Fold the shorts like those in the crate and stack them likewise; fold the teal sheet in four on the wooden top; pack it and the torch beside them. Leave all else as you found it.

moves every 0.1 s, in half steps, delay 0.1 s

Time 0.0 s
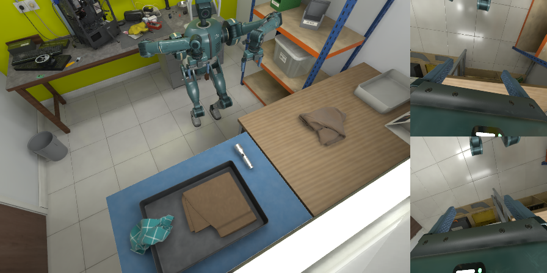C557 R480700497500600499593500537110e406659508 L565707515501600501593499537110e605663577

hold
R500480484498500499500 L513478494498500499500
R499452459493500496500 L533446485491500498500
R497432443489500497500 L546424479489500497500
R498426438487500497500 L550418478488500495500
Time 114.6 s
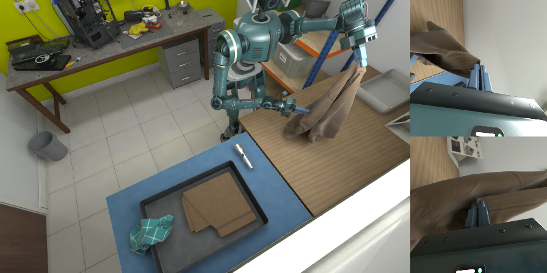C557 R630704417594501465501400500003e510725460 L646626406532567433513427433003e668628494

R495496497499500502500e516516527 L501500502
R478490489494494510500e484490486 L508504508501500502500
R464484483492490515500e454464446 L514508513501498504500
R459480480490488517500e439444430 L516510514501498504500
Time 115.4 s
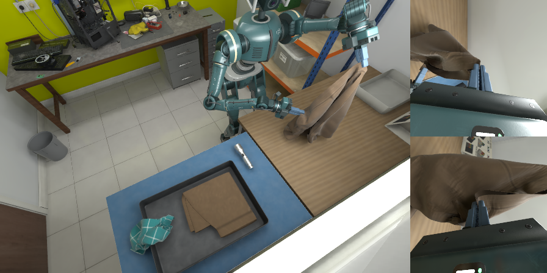C557 R618699411596515475518402511003e499715450 L651629410531570435518429432003e672630497

R463468477494490514500 L513508511501498504500
R464466475494490514500 L513506511501498504500
R464466475492490515500 L513508511
R465468477492492515500 L511508511502498501500
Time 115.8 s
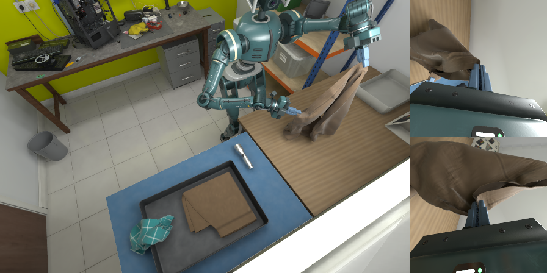C557 R610692406595525481528406518003e490702442 L654631413530571437520430431003e675631498

R465466477494492514500 L513508511503498503500
R463466477494490514500 L513506509501498504500
R465464477492490515500 L513508509501498504500
R476460482492492515500 L511506509
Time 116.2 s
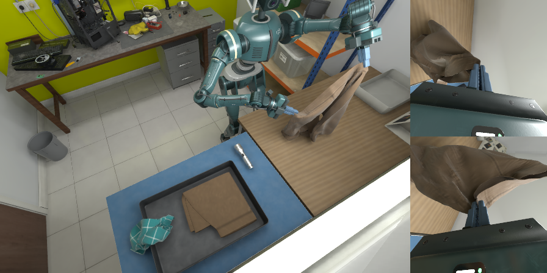C557 R602685401593534486536410525003e486693438 L656633415529573438523432431003e677633500

R486456485493492512500 L511506509502498501500
R490456486495492512500 L511506509502498501500
R489456484495492512500 L510506508501498502500
R489458484494494510500 L508506508501498502500
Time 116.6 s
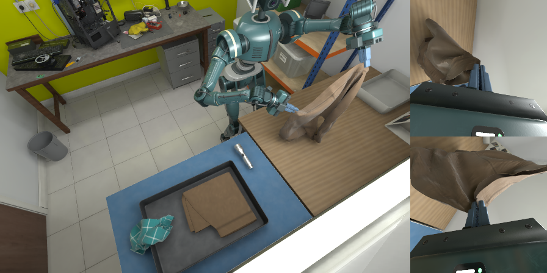C557 R599676397590542490543415532003e488686434 L659635417529574440525433430003e679634502

R488456485492494510500 L511506509501498504500
R488456485493494512500 L511504509
R488456487493492512500 L510504508502498501500
R490456486495492512500 L508506508502498501500
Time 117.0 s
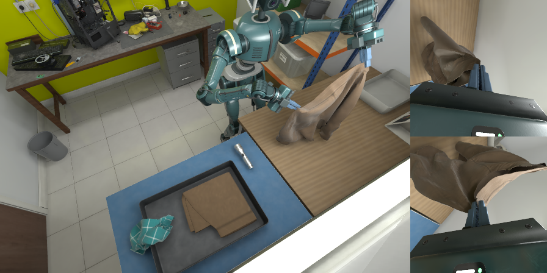C557 R597666394587549492548421538003e491680430 L661636418528575440527434430003e681635503

R489456484495492512500 L509506510501498504500
R497456488493492512500 L511506511501498504500
R502456493491492513500 L513506511
R504454493492492515500 L513508511502498501500
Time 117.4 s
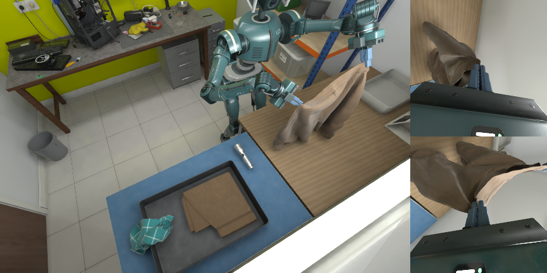C557 R595657392583556496552427544003e497672426 L663637420527577442530436429003e683636505

R504454491492492515500 L513508511503498503500
R504454493492492515500 L513508509503498503500e507500511
R504454493492490515500 L513508511501498504500e510502514
R504454493492490515500 L513508511501498504500e509504512
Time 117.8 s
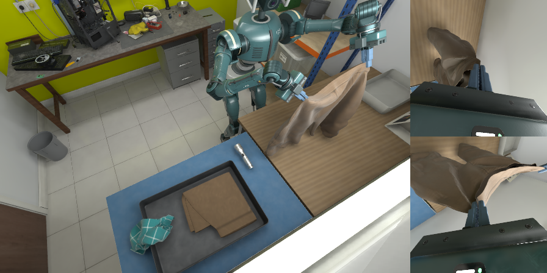C557 R596647390576565497556436552003e505663423 L666639422527578444532438429003e684637507

R505460495493492512500 L511506509501498502500
R501476498 L505504505
hold
L500498500
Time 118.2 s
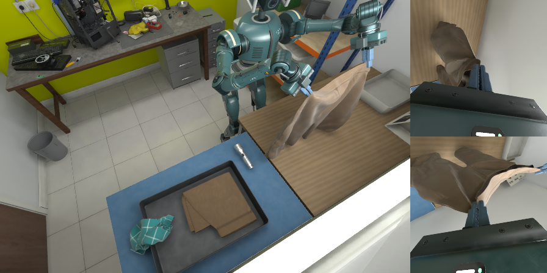C557 R597641389572570499558442557003e512654422 L668641424526579444534438429003e686638509

hold
hold
hold
hold
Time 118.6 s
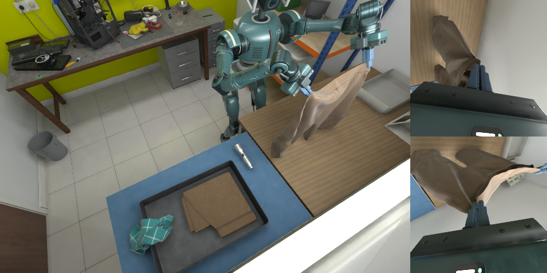C557 R597641389572570499558442557003e512654422 L668640424526579444534438429003e686638509

hold
hold
hold
hold
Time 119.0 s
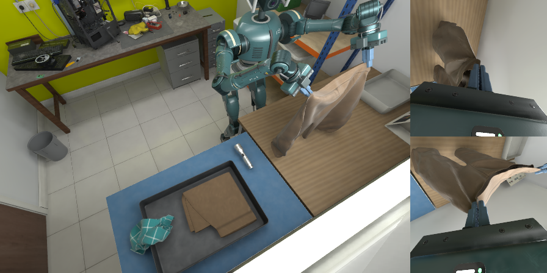C557 R597641389572570499558442557003e512654422 L668640424526579444534438429003e686638509

hold
hold
hold
hold
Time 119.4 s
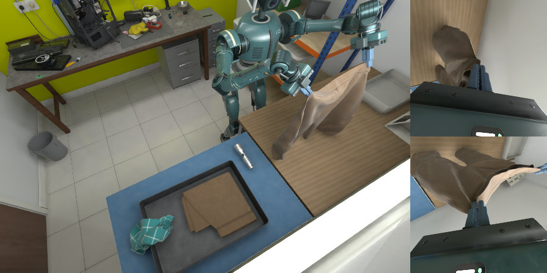C557 R597641389572570499558442557003e512654422 L668640424526579444534438429003e686638509

hold
hold
hold
hold
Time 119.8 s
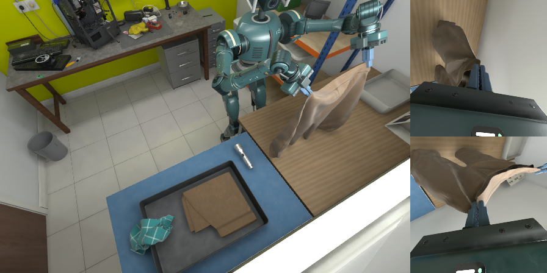C557 R597641389572570499558442557003e512654422 L668640424526579444534438429003e686638509

hold
hold
hold
hold
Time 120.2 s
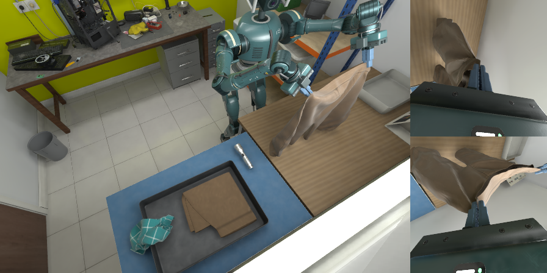C557 R597641389572570499558442557003e512654422 L668640424526579444534438429003e686638509

hold
hold
hold
hold
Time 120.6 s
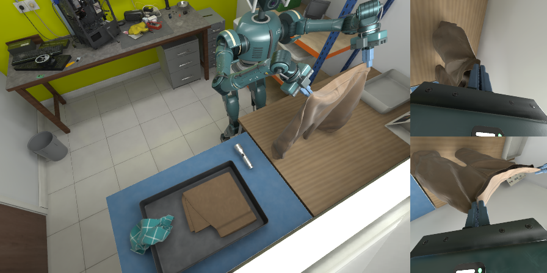C557 R597641389572570499558442557003e512654422 L668640424526579444534438429003e686638509

hold
hold
hold
hold
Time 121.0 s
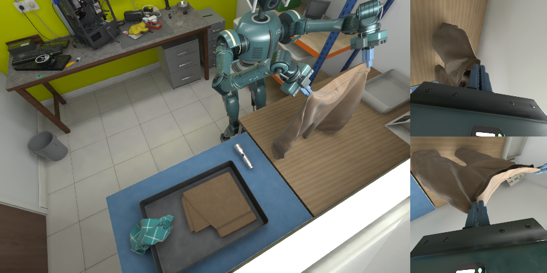C557 R597641389572570499558442557003e512654422 L668640424526579444534438429003e686638509

hold
hold
hold
hold
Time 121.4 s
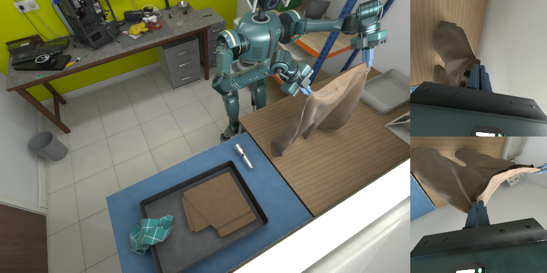C557 R597641389572570499558442557003e512654422 L668640424526579444534438429003e686638509

hold
hold
hold
hold
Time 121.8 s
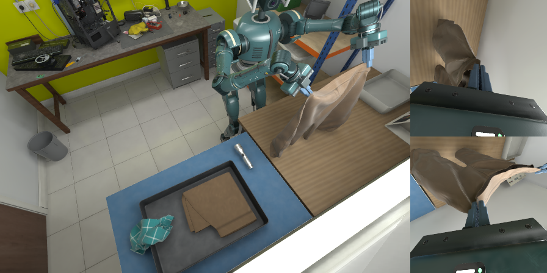C557 R597641389572570499558442557003e512654422 L668640424526579444534438429003e686638509

hold
hold
hold
hold
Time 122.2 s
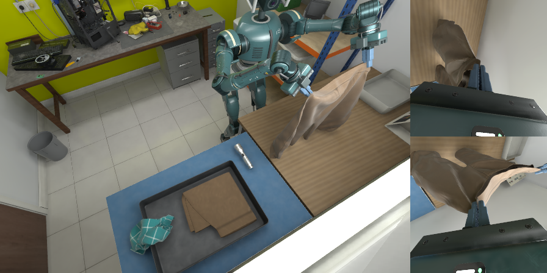C557 R597641389572570499558442557003e512654422 L668640424526579444534438429003e686638509

hold
hold
hold
hold
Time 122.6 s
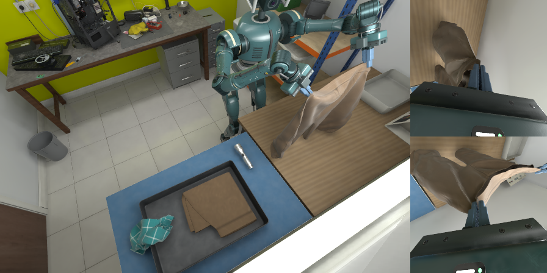C557 R597641389572570499558442557003e512654422 L668640424526579444534438429003e686638509

hold
hold
hold
hold
hold
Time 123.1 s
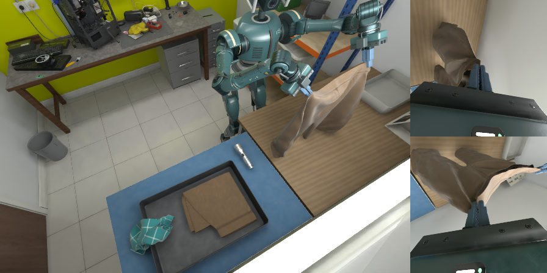C557 R597641389572570499558442557003e512654422 L668640424526579444534438429003e686638509

hold
hold
hold
hold
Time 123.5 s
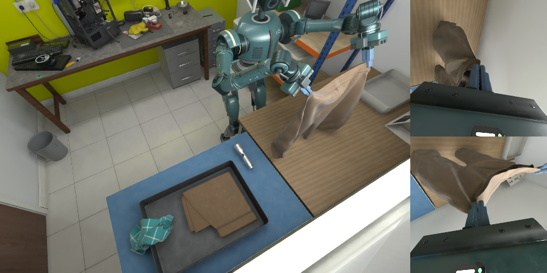C557 R597641389572570499558442557003e512654422 L668640424526579444534438429003e686638509

hold
hold
hold
hold
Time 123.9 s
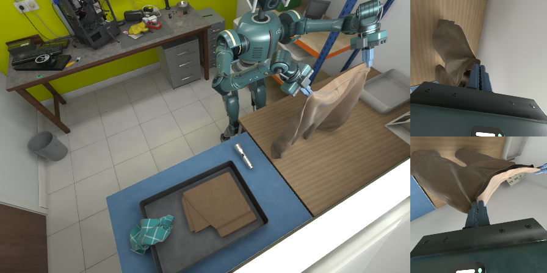C557 R597641389572570499558442557003e512654422 L668640424526579444534438429003e686638509

hold
hold
hold
hold
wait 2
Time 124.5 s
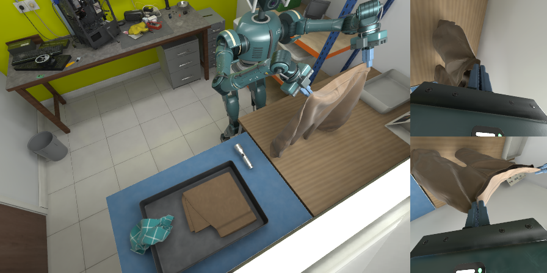C557 R597641389572570499558442557003e512654422 L668640424526579444534438429003e686638509

hold
hold
hold
hold
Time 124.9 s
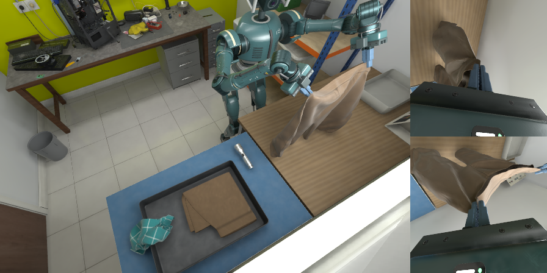C557 R597641389572570499558442557003e512654422 L668640424526579444534438429003e686638509

hold
hold
R502498499 L501500502
R504498501 L503500503 B499498500
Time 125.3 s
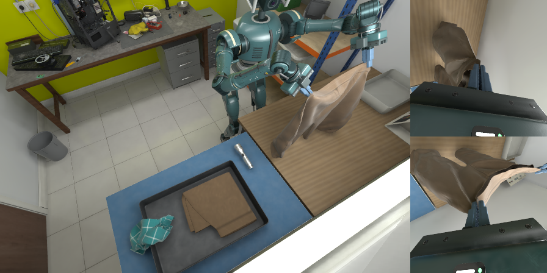C557 R597641389572570499558442557003e512654422 L668640424526579444534438429003e686638509

R507500504 L507500504 B499496500
R508500506 L510498506 B500494500
R512500507 L512498507 B501492500
R519500507 L519500509 B500490500
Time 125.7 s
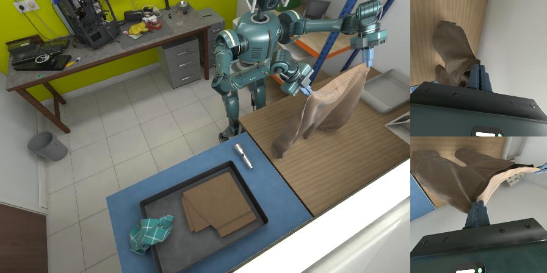C557 R597641390572570498558442557003e511654422 L668640424526579444534438429003e685639509

R521500509e506492500 L522500511 B500488500
R522498513 L522498513 B500487500
R525498514 L524498512 B500486500
R527500513 L527500513 B500485500
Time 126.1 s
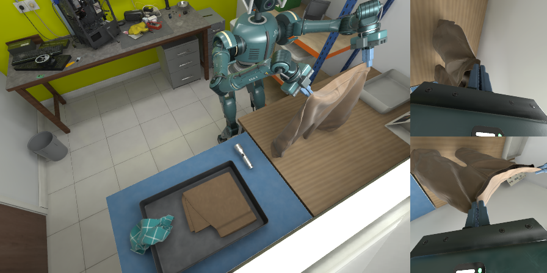C557 R597641389572570498558442557003e509653419 L668640424526579444534438429003e683640510

R527498513 L529500515 B500484500
R527498513 L529498515 B500484500
R528498513 L527498513 B500484500
R528498513 L527500513 B500484500
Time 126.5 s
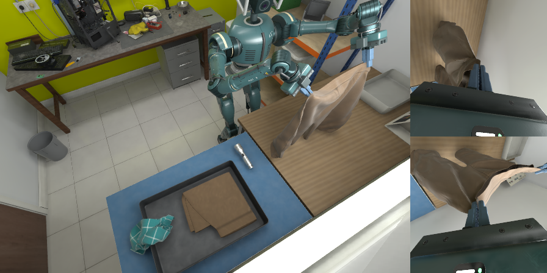C557 R597641389572570499558442557003e507652416 L668640424526579444534438429003e679641511

R527500513 L528500513 B500485500
R524500512 L526500512 B500486500
R524500512 L524500512 B500487500
R522498511 L520500511 B500488500
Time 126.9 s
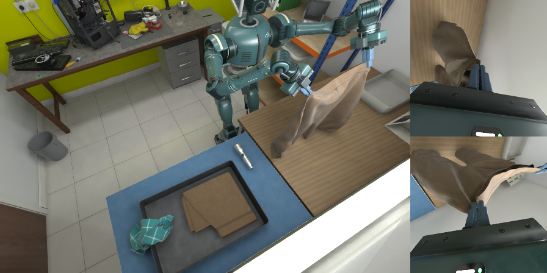C557 R597641389572570499558442557003e505652414 L668641424526579444533438429003e675642511

R517498508 L517498510 B500490500
R512498507 L515498508 B500492500
R512500505 L512498507 B500494500
R507500504 L507498504 B500496500
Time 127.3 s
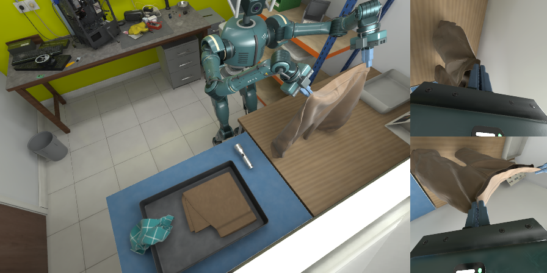C557 R597641389572570499558442557003e504651412 L668641424526579444534438429003e672643512

hold
hold
hold
hold
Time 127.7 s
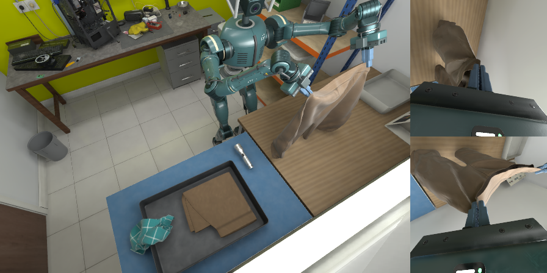C557 R597641389572570498558442557003e503651411 L668640424526579444534438429003e671643512

hold
hold
hold
hold
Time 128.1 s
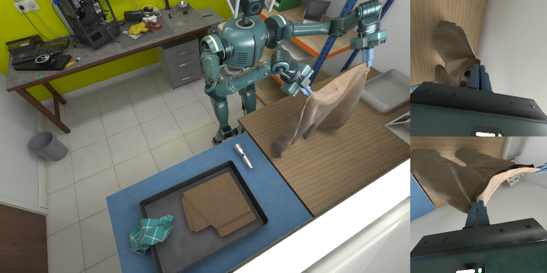C557 R597641389572570499558442557003e503651411 L668640424526579444534438429003e672643512

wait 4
R513502488494502502500 L513502488498500499500
R529506476486504504500 L529506476
R535508470485506504500 L538508471495500497500
R533506470485508504500 L536508472493500498500
